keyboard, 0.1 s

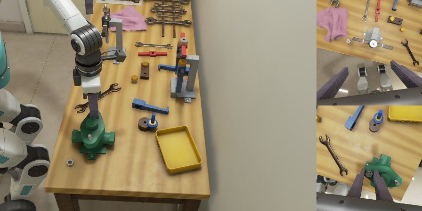R -140 760 674, 0 100 0, 18 0 -98, 27. L -216 626 1076, 0 100 0, 37 0 -93, 128. Base. Camera 863, 5 73 68, 100 -7 0

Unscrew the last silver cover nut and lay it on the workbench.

R> e3
